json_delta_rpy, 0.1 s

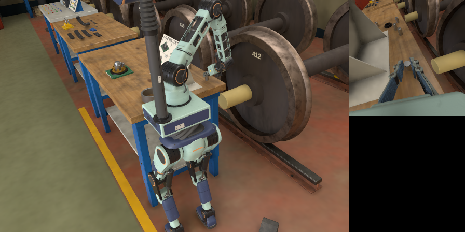R 355 -406 901, 82 -7 -57, -8 -100 0, 23. Base. Camera -1102 557 1730, 76 -36 -55, -48 -87 -9

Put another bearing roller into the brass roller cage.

{"arm": {"position": {"x": 0.0, "y": 0.1, "z": 4.9}, "grip": 0.00}}
